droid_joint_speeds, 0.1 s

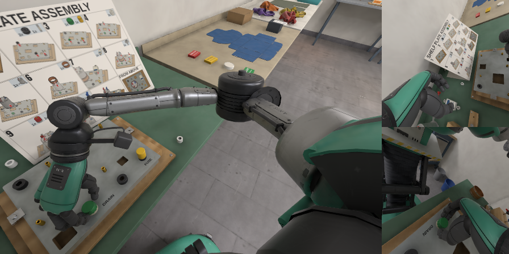R joints 80 20 -84 100 105 -74 -63, 325 80 71, -1 0 -100, -74 68 0, 28, tips 15 24 124, 23 68 126, 6 67 125, -10 43 56, -22 42 51. L joints 97 84 -55 116 97 -86 13, 436 324 338, -2 2 -100, -94 34 2, 35, tips 15 -22 125, 24 -72 126, 7 -72 126, -10 -41 66, -21 -39 60. Torso joints 231. Base. Head -31 42. Camera 132 -43 479, 54 -38 -75, -50 -86 7

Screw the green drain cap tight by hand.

[0.00, 0.00, 0.00, 0.00, 0.00, 0.00, 0.00, 0.58, -0.003, 0.011, 0.004, 0.000, 0.000, 0.000, 0.000, -0.013, 0.003, 0.000, 0.000, 0.000, 0.005, -0.006, 0.026, 0.00, 0.00, 0.00, 0.00, 0.00, 0.00, 0.00, 0.64, 0.000, 0.000, 0.000, 0.000, 0.000, 0.000, 0.000, 0.000, 0.000, 0.000, 0.000, 0.000, 0.000, 0.000, 0.000, 0.000, 0.000, 0.000, 0.00, 0.00, 0.00]
